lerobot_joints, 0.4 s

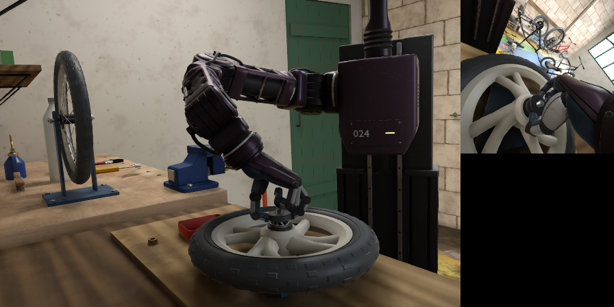R joints 103 30 -120 73 147 -72 -96, 503 -93 93, 0 0 -100, -51 86 0, 18, tips 13 17 91, 15 59 92, 5 38 53, -9 36 47, -18 35 43. Torso joints 637. Base. Camera 1036 119 278, -87 -48 -12, -48 88 -6
{"j1.pos": 102.7, "j2.pos": 30.5, "j3.pos": -119.6, "j4.pos": 73.1, "j5.pos": 146.8, "j6.pos": -71.9, "j7.pos": -96.3, "grip.pos": 23, "thumb_x.pos": 13.2, "thumb_y.pos": 17.4, "thumb_z.pos": 91.0, "index_x.pos": 14.7, "index_y.pos": 59.3, "index_z.pos": 91.5, "middle_x.pos": 5.3, "middle_y.pos": 37.5, "middle_z.pos": 53.1, "ring_x.pos": -8.6, "ring_y.pos": 36.0, "ring_z.pos": 47.3, "little_x.pos": -18.1, "little_y.pos": 34.9, "little_z.pos": 42.8, "t1.pos": 637.2, "forward.pos": 0.0, "left.pos": 0.0, "turn_left.pos": 0.0}

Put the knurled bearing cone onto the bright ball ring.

{"j1.pos": 109.2, "j2.pos": 42.6, "j3.pos": -124.1, "j4.pos": 97.7, "j5.pos": 127.5, "j6.pos": -36.5, "j7.pos": -41.7, "grip.pos": 4, "thumb_x.pos": 13.8, "thumb_y.pos": 24.4, "thumb_z.pos": 88.8, "index_x.pos": 15.8, "index_y.pos": 50.4, "index_z.pos": 88.5, "middle_x.pos": 5.3, "middle_y.pos": 37.6, "middle_z.pos": 53.1, "ring_x.pos": -8.9, "ring_y.pos": 35.4, "ring_z.pos": 46.9, "little_x.pos": -17.5, "little_y.pos": 34.1, "little_z.pos": 43.3, "t1.pos": 636.6, "forward.pos": 0.1, "left.pos": -0.1, "turn_left.pos": 0.0}
